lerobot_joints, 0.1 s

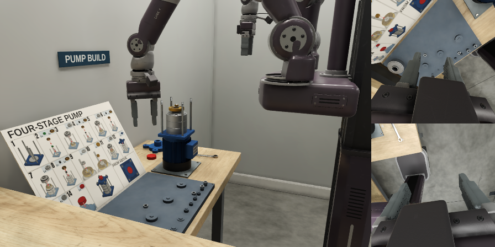R joints 25 -3 -2 133 0 52 -29, 287 -294 1156, 1 0 -100, 6 -100 0, 94. L joints 13 26 32 89 1 33 -65, 449 276 961, -1 -1 -100, -78 -63 1, 46. Torso joints 775. Base. Camera -24 996 1180, 41 -88 -26, -91 -42 0
{"right_j1.pos": 25.4, "right_j2.pos": -3.0, "right_j3.pos": -2.2, "right_j4.pos": 133.0, "right_j5.pos": 0.5, "right_j6.pos": 51.6, "right_j7.pos": -29.0, "right_grip.pos": 100, "left_j1.pos": 13.0, "left_j2.pos": 26.4, "left_j3.pos": 32.2, "left_j4.pos": 88.6, "left_j5.pos": 1.0, "left_j6.pos": 33.4, "left_j7.pos": -65.0, "left_grip.pos": 49, "t1.pos": 775.0, "forward.pos": 0.0, "left.pos": 0.0, "turn_left.pos": 0.0}

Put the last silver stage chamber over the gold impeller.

{"right_j1.pos": 25.3, "right_j2.pos": -3.0, "right_j3.pos": -2.2, "right_j4.pos": 133.0, "right_j5.pos": 0.4, "right_j6.pos": 51.6, "right_j7.pos": -28.8, "right_grip.pos": 100, "left_j1.pos": 19.1, "left_j2.pos": 31.1, "left_j3.pos": 32.5, "left_j4.pos": 85.2, "left_j5.pos": 0.9, "left_j6.pos": 31.3, "left_j7.pos": -62.1, "left_grip.pos": 49, "t1.pos": 775.0, "forward.pos": 0.0, "left.pos": 0.0, "turn_left.pos": 0.0}
